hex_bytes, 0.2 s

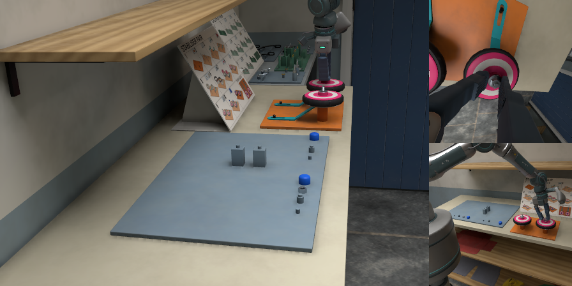R 348 417 1768, 9 97 24, 29 -26 92, 24. Base. Camera 536, -2 34 94, 100 5 0

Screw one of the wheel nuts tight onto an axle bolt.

8108107FD8118626B7AB7800800800
